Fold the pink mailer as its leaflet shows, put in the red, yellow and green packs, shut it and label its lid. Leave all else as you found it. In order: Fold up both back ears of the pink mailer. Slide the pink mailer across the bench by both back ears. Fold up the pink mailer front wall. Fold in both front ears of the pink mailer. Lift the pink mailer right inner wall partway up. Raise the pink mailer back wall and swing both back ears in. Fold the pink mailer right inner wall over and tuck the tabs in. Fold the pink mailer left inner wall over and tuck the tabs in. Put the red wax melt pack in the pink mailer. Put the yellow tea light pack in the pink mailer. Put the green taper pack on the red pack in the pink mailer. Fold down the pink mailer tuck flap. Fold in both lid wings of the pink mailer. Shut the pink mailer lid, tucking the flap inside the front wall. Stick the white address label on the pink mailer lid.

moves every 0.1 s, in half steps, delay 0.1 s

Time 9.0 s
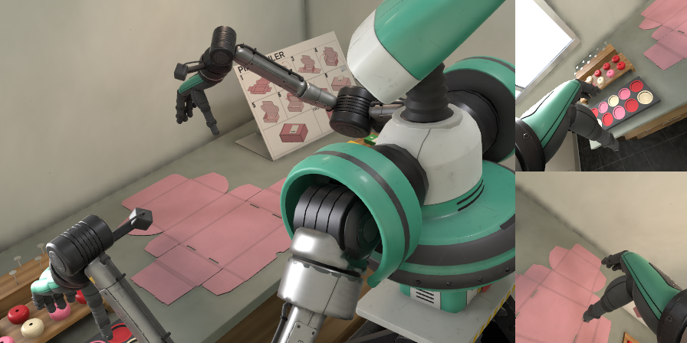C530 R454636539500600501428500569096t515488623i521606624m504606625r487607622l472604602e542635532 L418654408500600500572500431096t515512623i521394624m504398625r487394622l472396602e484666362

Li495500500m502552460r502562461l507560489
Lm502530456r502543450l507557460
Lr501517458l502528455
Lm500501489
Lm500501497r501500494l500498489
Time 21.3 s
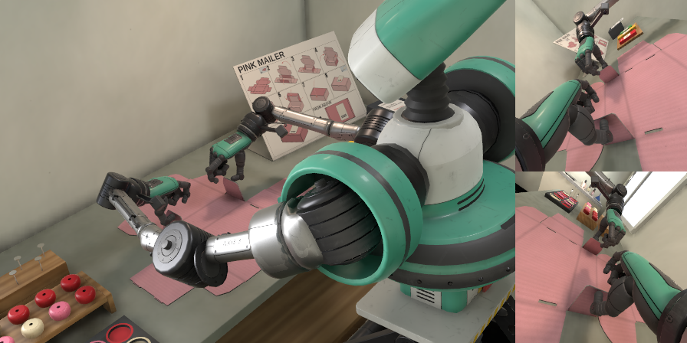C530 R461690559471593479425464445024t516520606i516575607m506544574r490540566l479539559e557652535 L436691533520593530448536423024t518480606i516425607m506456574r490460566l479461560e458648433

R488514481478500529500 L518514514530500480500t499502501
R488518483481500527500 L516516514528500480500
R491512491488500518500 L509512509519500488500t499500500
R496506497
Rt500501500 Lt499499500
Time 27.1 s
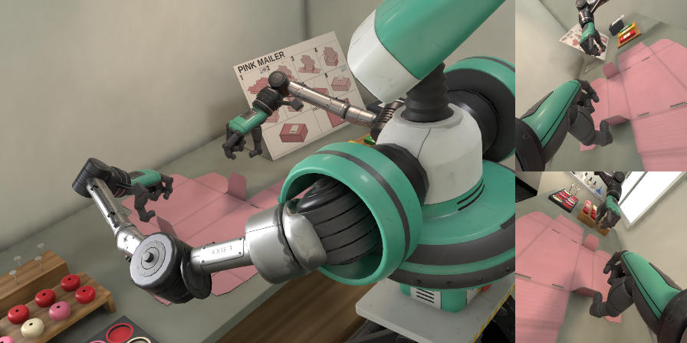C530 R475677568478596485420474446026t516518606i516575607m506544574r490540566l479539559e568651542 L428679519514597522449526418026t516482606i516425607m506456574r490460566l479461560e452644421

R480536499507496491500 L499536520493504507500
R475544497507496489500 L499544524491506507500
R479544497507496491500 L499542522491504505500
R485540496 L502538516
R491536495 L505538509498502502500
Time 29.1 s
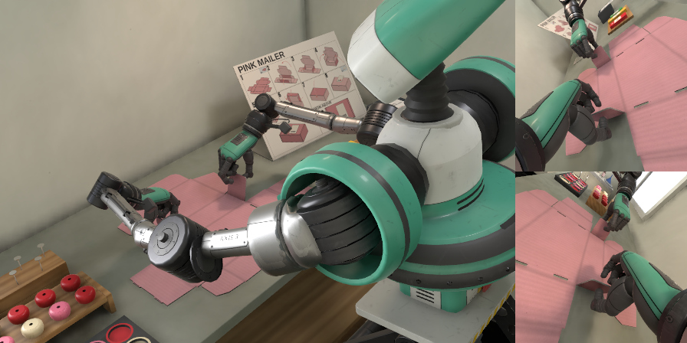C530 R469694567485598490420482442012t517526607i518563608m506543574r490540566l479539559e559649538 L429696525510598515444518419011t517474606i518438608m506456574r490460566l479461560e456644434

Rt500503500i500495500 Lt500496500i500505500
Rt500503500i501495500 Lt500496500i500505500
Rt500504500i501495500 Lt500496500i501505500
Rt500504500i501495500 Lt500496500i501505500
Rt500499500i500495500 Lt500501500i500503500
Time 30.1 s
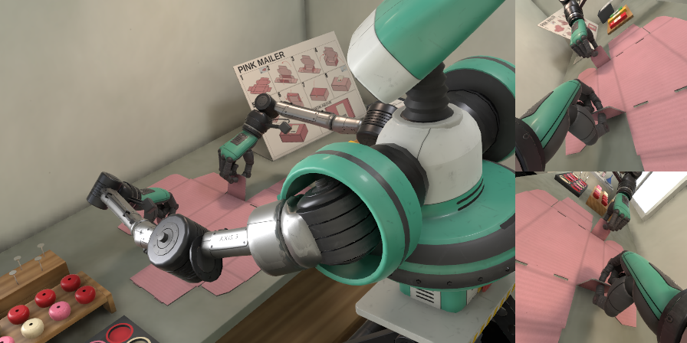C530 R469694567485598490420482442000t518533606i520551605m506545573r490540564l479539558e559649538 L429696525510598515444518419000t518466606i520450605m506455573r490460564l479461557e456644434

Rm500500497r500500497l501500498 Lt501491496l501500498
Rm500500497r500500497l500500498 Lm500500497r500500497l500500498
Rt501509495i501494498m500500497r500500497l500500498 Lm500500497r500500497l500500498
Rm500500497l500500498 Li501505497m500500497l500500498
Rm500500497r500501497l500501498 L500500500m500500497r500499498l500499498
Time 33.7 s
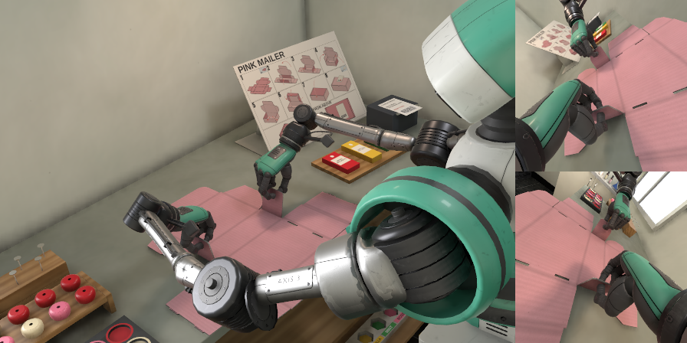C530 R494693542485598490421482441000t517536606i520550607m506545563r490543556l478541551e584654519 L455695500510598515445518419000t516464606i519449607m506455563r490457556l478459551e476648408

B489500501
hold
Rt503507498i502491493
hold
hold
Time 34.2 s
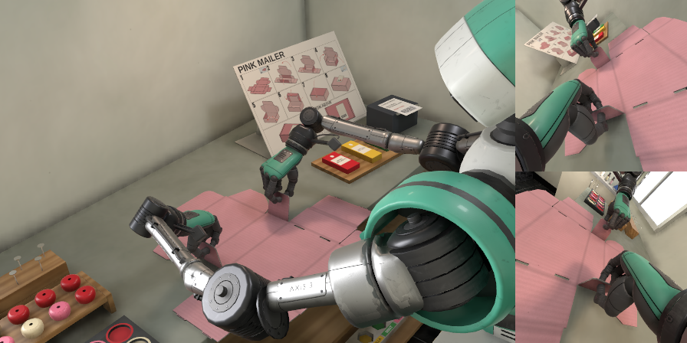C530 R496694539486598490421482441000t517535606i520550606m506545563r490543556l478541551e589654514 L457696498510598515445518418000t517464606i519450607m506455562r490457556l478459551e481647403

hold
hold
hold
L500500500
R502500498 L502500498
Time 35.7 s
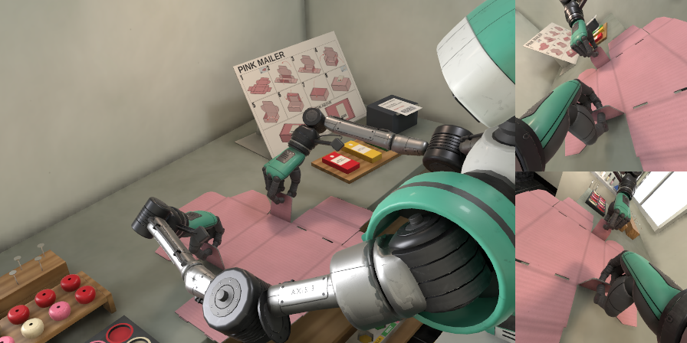C530 R498694538486598490421483441000t516535606i519551607m506545563r490543556l478541551e591655514 L458695496510598515445518419000t516465606i519449607m506455562r490457556l478459551e481648401

Rt501497500i500503500 Lt501502500i500498500
Ri500503500 Lt500503500i499497500
Rt500493500i498512500m500499504r500498504l500499502 Lt500508500i498489500m500501504r500502504l500501502
Rt500493501i498513501m500498507r500499503l501498505 Lt500509501i498487500m500503505r500501503l501502505
Rt500496500m500498507r500498507 Lt501505500m500501507r500502507l500501504
Rt501500500m500500506l500499502 Lt501500500m500499505
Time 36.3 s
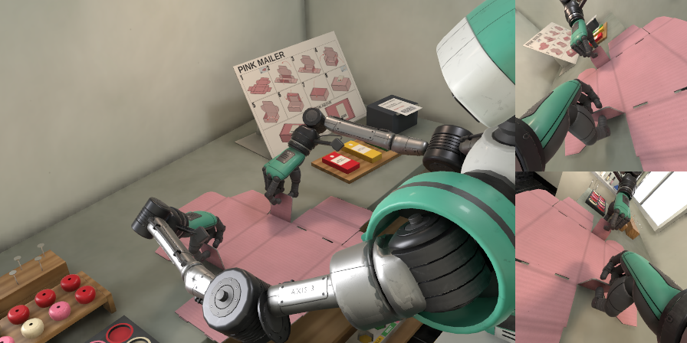C530 R498694538486598490421483441008t517529606i519559607m506544565r490542558l478541552e591655514 L458696496510598515445518418008t517471606i518441607m506456565r490458558l478459552e481648401

R502482502m500500505r500500504l500500502 L498484498m500500506r500500504l500500502
R503452508t500501500r500500502 L495456495m500500505r500500502
R513426504500502500500t499495500i499506500r500500502 L500428486498500500500t499506500i499493500m500500506r500500502l500500502
R527414490t499491501i499509500l500500502 L513414472t499509500i499491500m500500503
R528430484t499492500 L518430471t499507500m500500501l500500502
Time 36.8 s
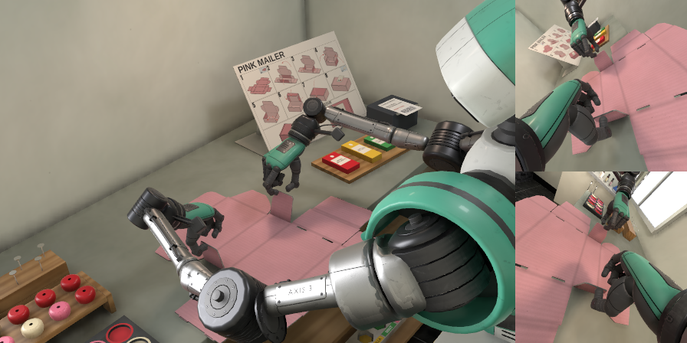C530 R499686539486598490421483442014t517526607i517567608m506543574r490541565l478539557e592653516 L458687495510598515445517418015t517474606i517432607m506457573r490459565l478460557e479646399

R517464488r500500501 L512466482r500500501l501500501
Rl501500501
L498502502l501501501
hold
hold
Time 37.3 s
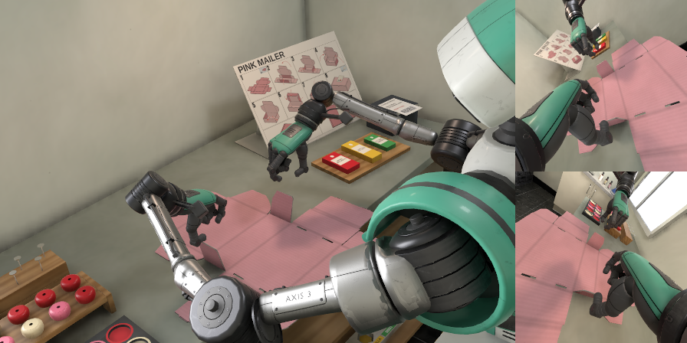C530 R503677537486598490420483442026t516518607i516575608m506543574r490541566l479539559e596654518 L460678491510599514445517418025t516481606i516425607m506457574r490459566l479460559e477645394

hold
R500496498 L502496500
hold
hold
hold
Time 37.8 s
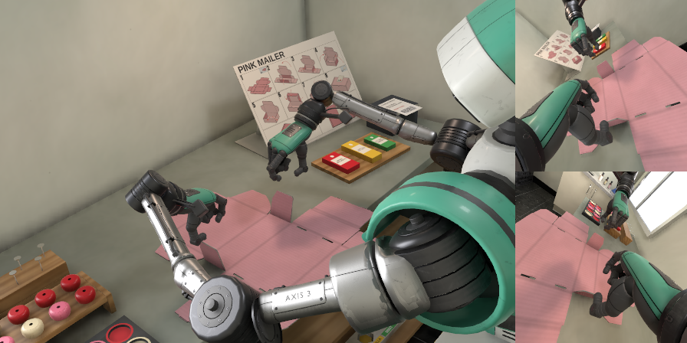C530 R503676537486598490420483442026t516518607i516575608m506543574r490541566l479539559e596653518 L460678491510599514445517418025t516481606i516425607m506457574r490459566l479461560e477645394

hold
Lt500501501i500499502
Lt501505508i499493510
Lt501515516i498482517
Lt500524515i499476513
Lt500525508i500482506
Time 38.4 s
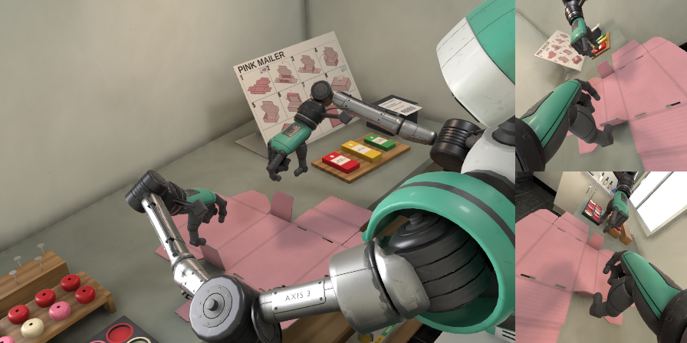C530 R503676537486598490420483442026t516518607i516575608m506543574r490541566l479539559e596653518 L460678491510599514445517418043t518491619i514410623m506457574r490459566l479461560e477645394

Lt499515502i501489500
Lt498507499
hold
hold
R518504480500514498500 L544500510495500505500t500495501i500505501
R533506459500530498500 L585500521487500508500t500489501i500510501
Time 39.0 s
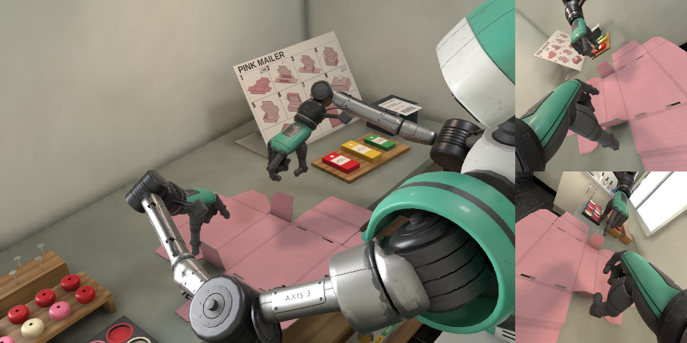C530 R503676537486598490420483442026t516518607i516575608m506543574r490541566l479539559e596653518 L460678491510599514445517418070t515512623i515396624m506457574r490459566l479461560e477645394

R542508450500536498500 L606498527483500510500t500485501i500512500e503500506
R542506450500536498500 L602500525485500512500t500492500i500508499e502496514
R540508448500536498500 L583518519489500509500t500495500i500502499
R538508449500536498500 L560542514491500505500t500496500i500503500
R536508449500534498500 L533570508494500503500t500498500i500501500
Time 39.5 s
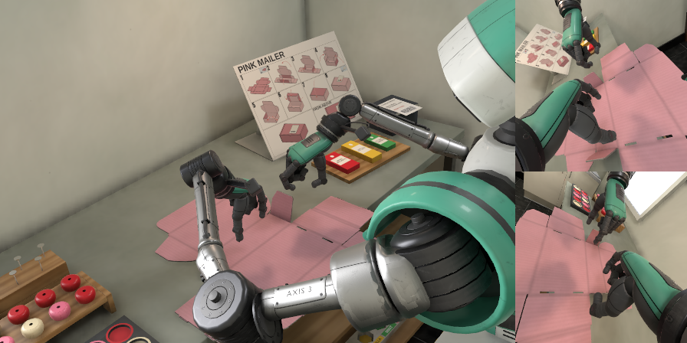C530 R511678527485599494408484465026t516518607i516575608m506543574r490541566l479539559e615664514 L481678497502600503444504417049t516498624i515410625m506457574r490459566l479461560e478646396

R534508451500534498500 L513588504
R532510453500534500500 L500588500
R530512454500534500500 L500574500t499501500
R528514454502534502500 L500560500
R526516454502534504500 L500548498
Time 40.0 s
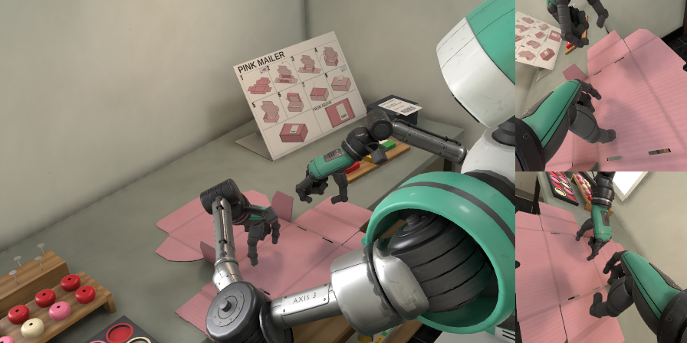C530 R521681513485599500401485499026t516518607i516575608m506543574r490541566l479539559e630669508 L487699498500600500444500417046t515496624i515411625m506457574r490459566l479461560e482653397

R524520453503534506500 L499532496
R520524455503534508500 Lt500499500i499497500
R515528458505536509500 L498532496
R511528458506536511500
R511528458506536511500 Lt501499501i499496501
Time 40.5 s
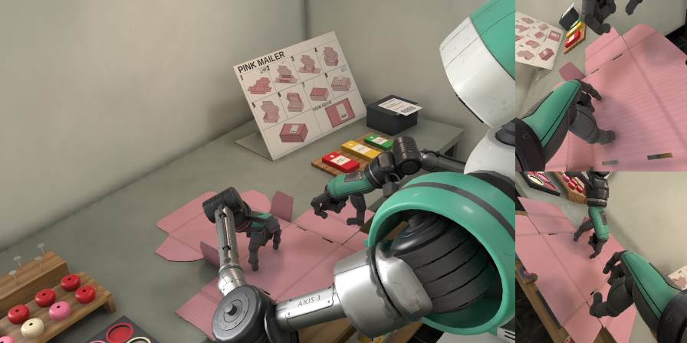C530 R527686501479597508407477528026t516518607i516575608m506543574r490541566l479539559e639676496 L487702499500600502444502417047t514497624i515413625m506457574r490459566l479461560e483654397

R511528460507534511500 Lt501498501i499495501
R509530461507534511500
R507530463507534511500 Lt502498500i499494500
R507530463507534511500 Li500496499
R508526465507530511500 Lt501492500i500504500m500500498r500500498l500500499
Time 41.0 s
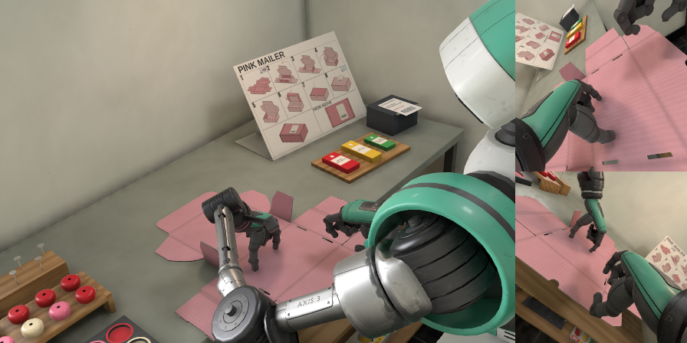C530 R530693490473594520421467552026t516518607i516575608m506543574r490541566l479539559e644683475 L487702498501600502444502417046t514496625i515413626m506457574r490459566l479461560e483654397

R503516479505518507500 Lt501485500i500513499m500500497r500500497l500500497
R499506496 L498532496t501485500i500511500m500500497l501500497
R499502504500502500500 Lt501489500i500508500m500500497r500500497
Lt501493500i500505500m500500497r500500497l501499497
Lt501496500i500502500m500500497
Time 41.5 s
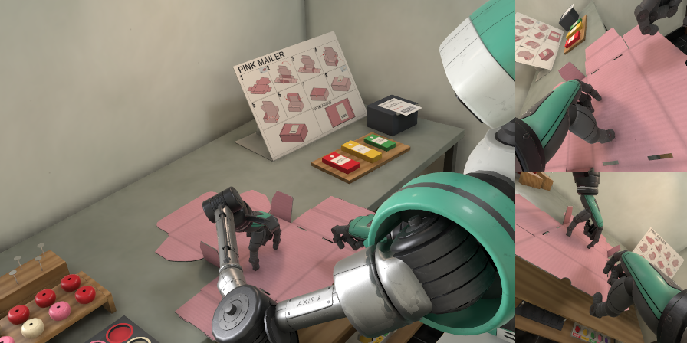C530 R532697484470591528434459563026t516518607i516575608m506543574r490541566l479539559e645684464 L488702499500600502444502417043t514494624i515414625m506457571r490460563l479461557e483654397

Lt501498500i500501500m500500497r500499497l500499498
Lt501499501i500500501m500500499r500499499
R495502505 Lt501500501i500500501m500500501r500499500l500500501
R493504507 Li500499501m500500502r500500502
R493504507 Lt501501500i500498500m500500503l500501502
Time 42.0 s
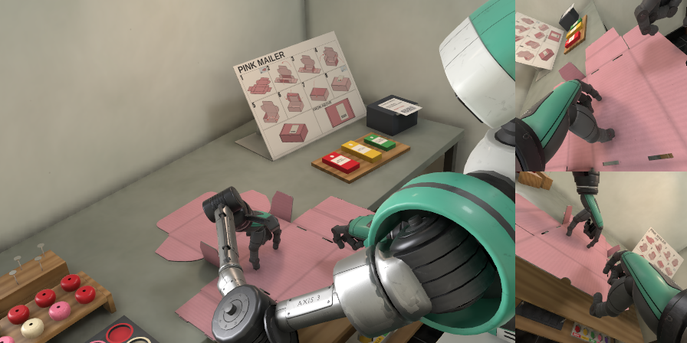C530 R532697485470591528434459563026t516518607i516575608m506543574r490541566l479539559e645684464 L488702499500600502444502417042t514493624i515414626m506457568r490459560l479460555e483654397

Lr500501502l500500502
Lm500500502r500500502l500500502
hold
Lm500500501
R498520502505500505500 Lm500500501r499500501
R502544500512500513500 Ll500500501
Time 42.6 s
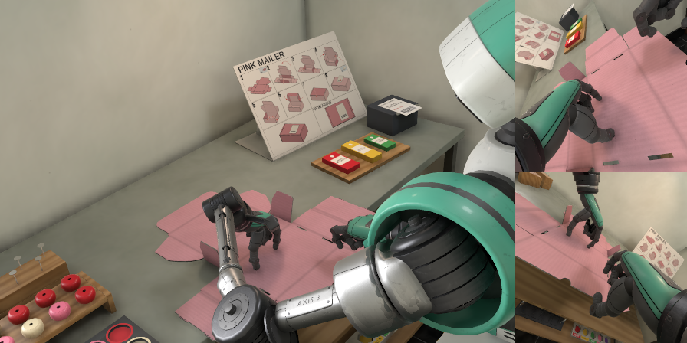C530 R531697485470591529434459563026t516518607i516575608m506543574r490541566l479539559e645684464 L488702499500600502444502417042t515493624i515414625m506457572r491459563l479460557e483654397

R500552498514498514500 Lt500502500
R494542503512498513500
R484526514507500507500
R475510523504500503500 Li500498500m500500501
R475494523e480508517
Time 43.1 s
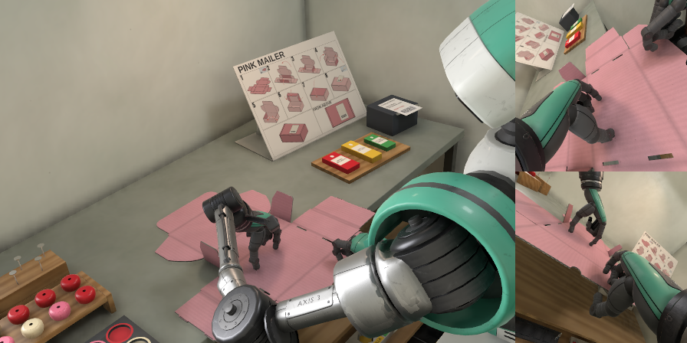C530 R531706486461585536438447558026t516518607i516575608m506543574r490541566l479539559e649682464 L488702499500600502444502417043t514493624i515414625m506457572r490459564l478460558e483654397

R480484519
R488474514
R491466509498500498500t500501500
R487458512493500493500
R482454518489500489500t500502499
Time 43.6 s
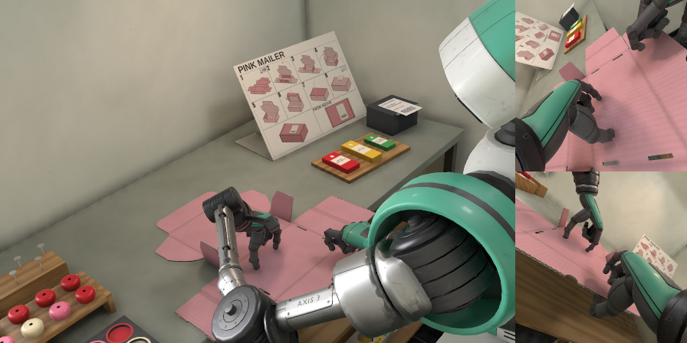C530 R527701489462585537438447558027t517517607i516575608m506543574r490541566l479539559e645683466 L488702499500600502444502417043t515493624i515414625m506457573r490459564l478460558e483654397

R471454528486500488500
R462456535486500484500
R453464542486500484500t499503498
R448476547486500486500e415508531
R448492549489500489500
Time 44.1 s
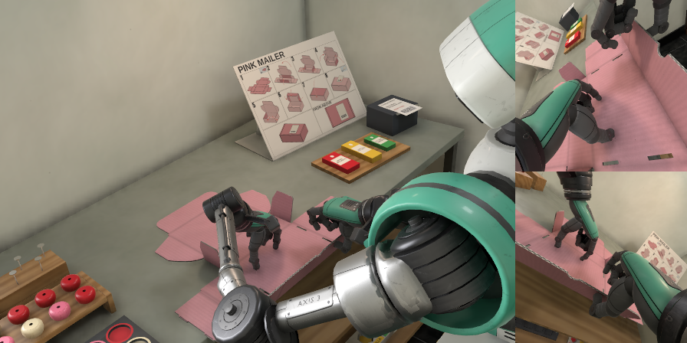C530 R520691495471592528433460563027t517517607i516575608m506543574r490541566l479539559e630687470 L488702499500600502444502417043t514493624i515414625m506457573r490459564l478460558e483654397

R448504549491500491500e439494540
R453514542493500493500e456490548
R460520537495500495500t501502499e467490543
R475518525496500497500
hold
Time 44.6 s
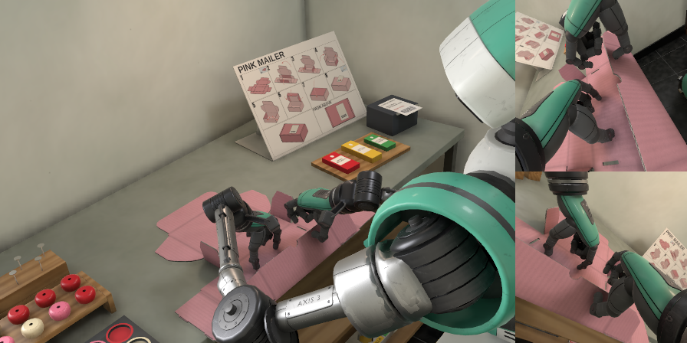C530 R509692506479595521431470566025t517519606i516575608m506543574r490541566l479539559e616686480 L488702499500600502444502417043t514493624i515414625m506457573r490459564l478460558e483654397

hold
hold
R495504505
hold
hold
hold
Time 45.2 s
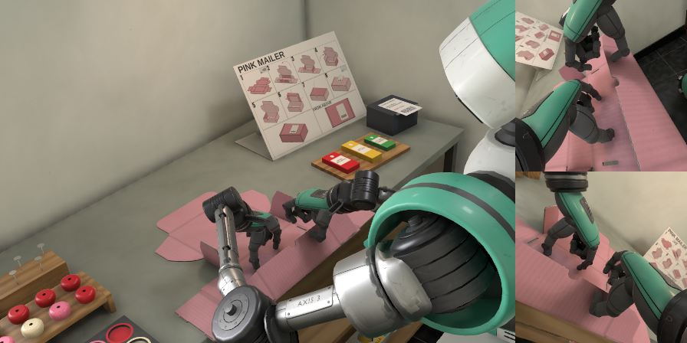C530 R508693507479596520431471566026t517519606i516575608m506543574r490541566l479539559e615686481 L488702499500600502444502417043t514493624i515414625m506457573r490459564l478460558e483654397

hold
Rt499500500
hold
hold
hold
Rt499501500
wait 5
R513494488502500500500
R531484472502500502500
R540488463
R541498462498500498500
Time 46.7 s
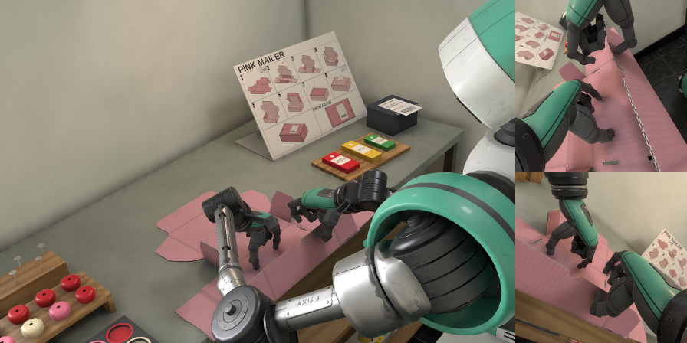C530 R513690502477595521431469565025t516519606i516575608m506543574r490541566l479539559e618686479 L488702499500600502444502417043t515493624i515414625m506457573r490459564l478460558e483654397

R538498467493498493500
R536490479490494487500t500499500 L495526495496498501500
R531464502486488482500 L497490490496492501500t501503500i500497500r500501501
R529440522483482480500 L498448486496484501500t501505500i500496500m500500501l501501501e481478476
R539438539483478480500 L500408488498482500500i500497500r500500502
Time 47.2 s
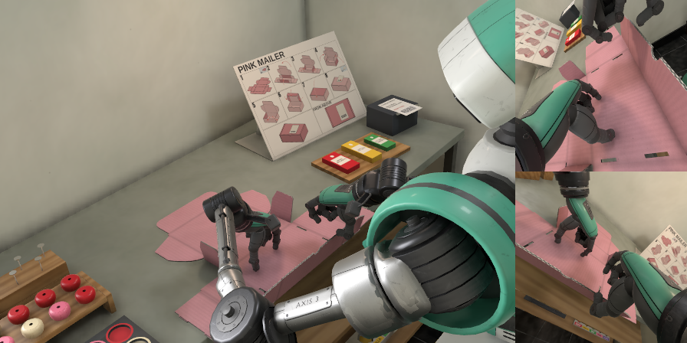C530 R523685498486598512425481563026t516518606i516575608m506543574r490541566l479539559e622686478 L487700497500600500447500415046t515495624i515411625m506457573r490460565l478460558e483654396

R555450553486478482500 L504396485500482500500t500496500i500504500
R567460562488478483500 L504414481500480500500t500489500i500511500
R562466560490478485500 L501434476500476500500t500487500i500513500
R539480539495486491500 L497458462498470500500t500488500i500513500
R514494514498494496500 L494474450498464500500t500490500i500512500
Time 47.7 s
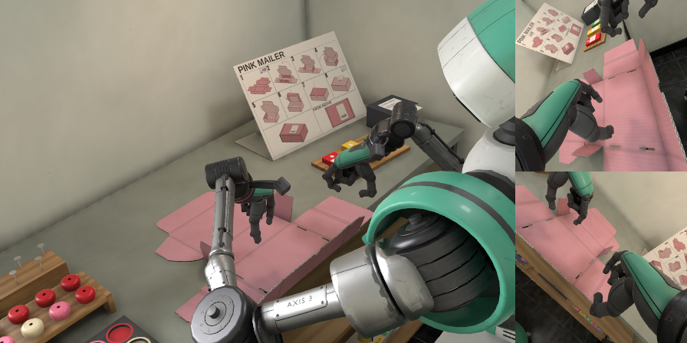C530 R537673511499600500412499548026t516518606i516575608m506543574r490541566l479539559e620682489 L488678493500600500465500406032t515486624i515421625m506457574r490460566l479461559e478647390

R500500500 L493488442500462500500t500491500i500505500
L493494442500462500500t500497500i500504500
L495498442500462500500t500499500i500505499r500500499
L495496444500462500500i500502500r501500500
L495498444500462500500t500499500i500501500
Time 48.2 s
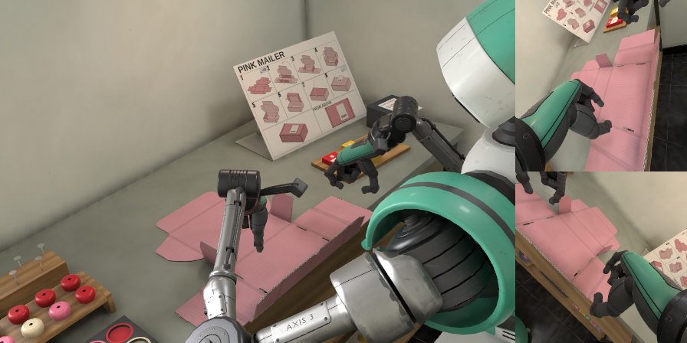C530 R538673512500600500412500547026t516518606i516575608m506543574r490541566l479539559e621682490 L486675478500600501498501400018t515477624i515432625m506457574r490460566l479461559e476645373

L493498444500462500500t501492499i501507499m500500499r500500498l500500499
L493496444498462500500t500499500i499500500m500500501r499500500l500500501
L493496444498462500500t500494499i500506499m500500499r499500499l500500499
L495498444500462500500t499502501i499496501m500500501r500500501l500500501
L495498448500464500500
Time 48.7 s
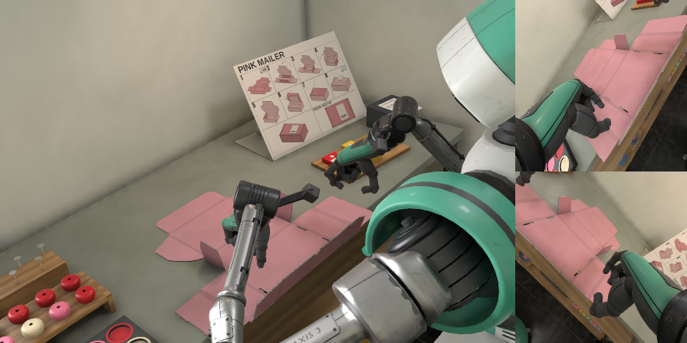C530 R538673512500600500412500547026t516518606i516575608m506543574r490541566l479539559e621682490 L484674463500600501532501405011t515472624i515436625m507457573r490460565l479461559e478641358

L496498466498478500500
Lt500501500
L500500500
L500500502500500498500
L500500500
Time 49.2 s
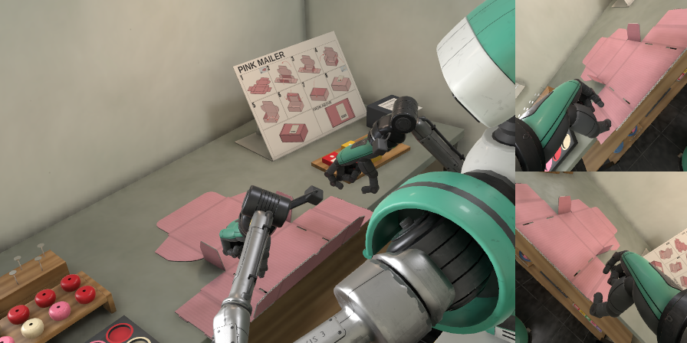C530 R538673512500600500412500547026t516518606i516575608m506543574r490541566l479539559e621682490 L483674457500600500544500410016t515475624i515432626m507457574r490460566l479461560e479638352

hold
hold
hold
R502500500 L500502500
R504500498
L498502500
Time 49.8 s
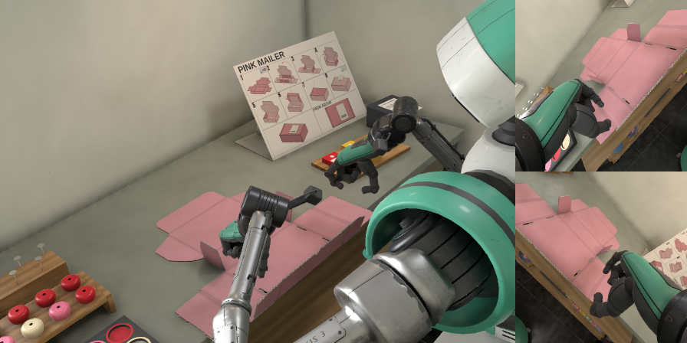C530 R538673512500600500412500547026t516518606i516575608m506543574r490541566l479539559e621682490 L483674457500600500545500410016t515475624i515432626m507457574r490460566l479461560e479638352

hold
L500500500
hold
Rt500500501i499501501
Rt502497507i499505508
Rt502489514i498516515
Rt500478516i499525514
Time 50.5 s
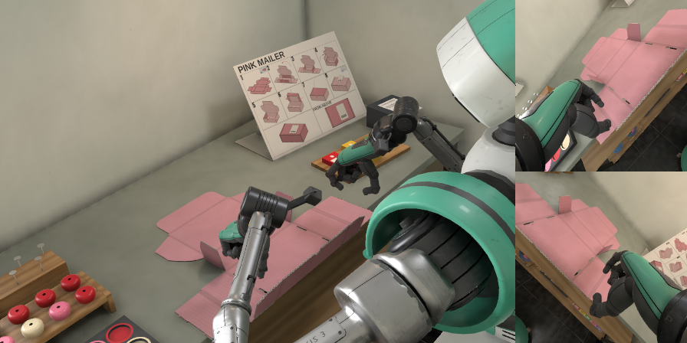C530 R538673511500600500412500547027t516518608i516577611m506543574r490541566l479539559e621682490 L483675457500600500545500410016t515475624i515432626m507457574r490460566l479461560e479638352

Rt498475509
Rt498481502i501509501
Ri501504499
hold
Rt499499500
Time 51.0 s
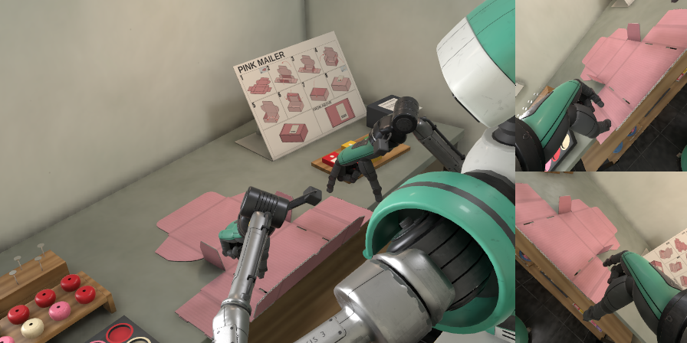C530 R538673511500600500412500547069t516489623i515603624m506543574r490541566l479539559e621682490 L483675457500600500545500410016t515475624i515432626m507457574r490460566l479461560e479638352

Ri500501500
hold
hold
R510514501500508500500t500502501i500498501 L509512491500488500500
R516528502500516500500t500507502i500493502 L518526482500476502500
R516534502500516500500t500512501i500489501 L518530480500476502500
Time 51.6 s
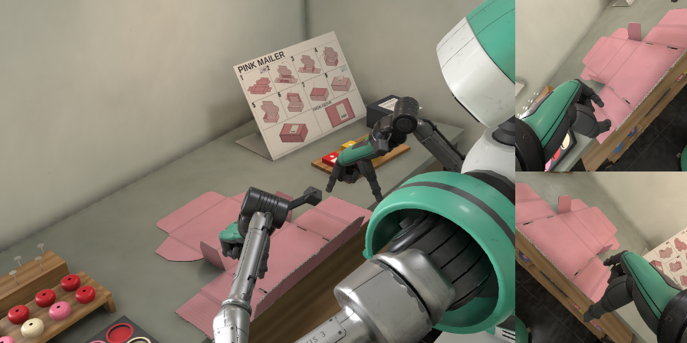C530 R539674511500600500413500549071t515488623i515605624m506543574r490541566l479539559e622682489 L484675457501600500547500412016t515475624i515432626m507457574r490460566l479461560e479638351

R510532501500510500500t500513501i500488501 L512528486500484500500
R506532499i500489500 L505530493498490500500
R502530500i500488500 L502532498
R500528500i500489500 L500530500
R500526500t500502498i500489500 L502528500e501500496
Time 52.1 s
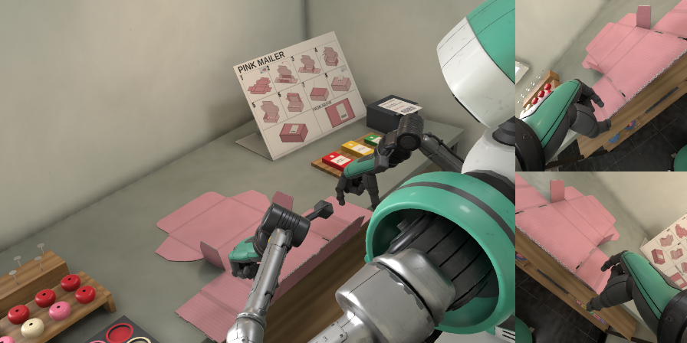C530 R541683512500600500417500556046t515504626i515587626m506543574r490541566l479539559e629684484 L486684454500600500559500419016t515475624i515432626m507457574r490460566l479461560e481641350

R500524500t500507499i500488500 L502526500
R502526500t500510500i500489500 L500526500
R500526500t500511500i500494500 L500528500
R500524500t500511500i500497500 L500526500
R500514500t500510500 L500514500
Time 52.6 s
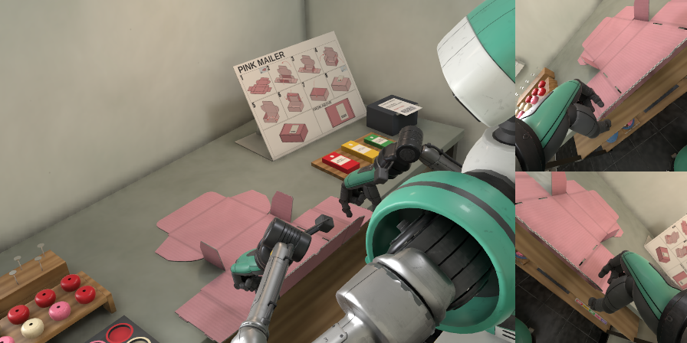C530 R541689512500600500417500556028t515513625i515570626m506543574r490541566l479539559e633684481 L487691454500600499559500419016t515475624i515432626m507457574r490460566l479461560e482643350

Rt501500500i500496499
Rt501504499i501491498m500500499r500500499l500500499 L500500500
Rt500504500i499500500m500500501r500499500l500500501
Rt500506499i500498499m500501500l500499500
Rt499501500i499504501m500500501l500500501 L496498502
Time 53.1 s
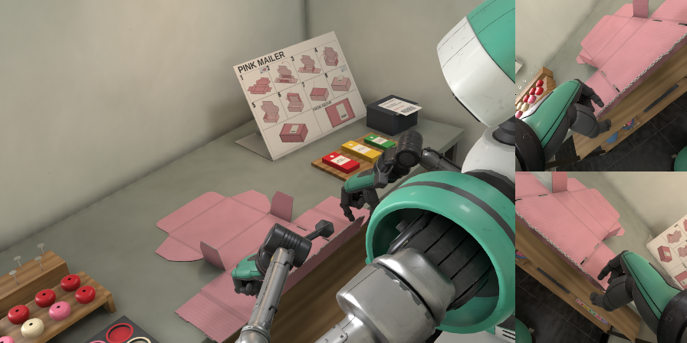C530 R541691512500600500417500556016t516522624i516564625m506543573r490540566l479539559e634684481 L487693454500600500559500419016t515475624i515432626m507457574r490460566l479461560e482643350

R498498500t500501500i500499500 L495498505t500497500i500504500
Rt500507499i501493499m500500499r500501498l500501499 L495498505t500495500i500506500
Rt500504500i500496500m500501500r500501500l501500500 Lt500495500i500506500
Rt500503501i500497501m500500501 Lt500495500i501506500
Rt500502501i500499501m500500501r500500501 Lt500496500i501506500
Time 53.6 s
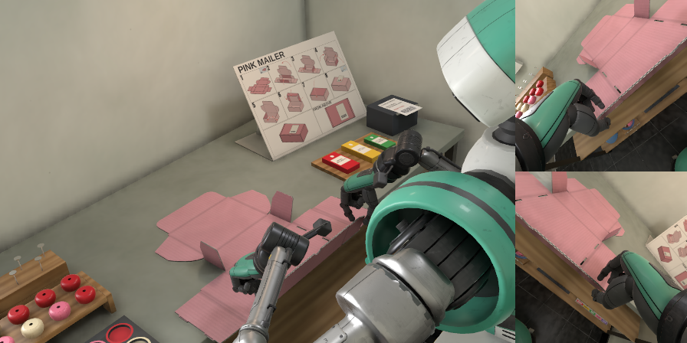C530 R541691512500600500417500556009t515529624i516562624m506544573r490540565l479539559e634684481 L486693455500600500559500419009t515471624i515437626m507457574r490460566l479461560e482644350

Rt500503500i500496500 Lt500496500i501506500
Rt500505500i501494500 Lt500496500i501506500
Rt499505500i500495500 Lt500496500i501506500
Rt500504500i501495500 Lt500495500i501506499
Rt500505500i501494500 Lt500495500i500504499
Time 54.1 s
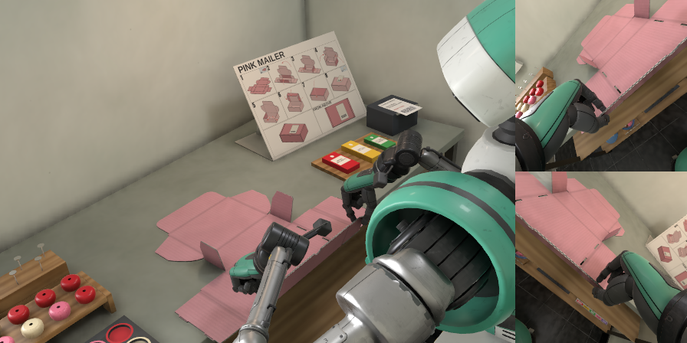C530 R541691512500600500417500556002t515533625i516557626m506544574r490540566l479539560e634684481 L486693455500600500559500419000t515465624i517445626m506457574r490460566l479461560e482644350

Rt500505500 Lt500495498i500506498
Rt500503500 Lt501488495i502514495m500500497r500500498l500499498
Rt501508497i501491496m500500499r500500499l500500499 Lt502481492i504522491r500500497l501500497
Rt502516494i503483493m500500497r500500497l500500497 Lt502479492i504522490m500500497r500500497l501500497
Rt503521491i504479490 Lt502479492m500500497r500500497l501499497
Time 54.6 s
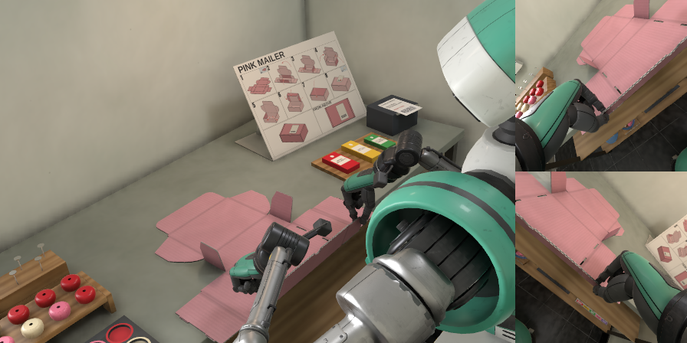C530 R541691512500600500417500556000t515537625i517553626m506544574r490540566l479539560e634684481 L486693455500600500559500419000t515463624i517449626m507457572r490460564l479461558e482644350

Rt502521491m500500497r500500497l501500497 Lm500500497r500500497l501499497
Ri499480490m500500497r500500497l501500497 Lt502478491m500500497r500500497
Rt502519492m500500497r500500497 Lm500500497r500500497l500500498
Rm500500497r500500497l500500498
R500500502500498498500m500500497r500500497l500500498 L500500500500502500500m500500497r500499497l500500498
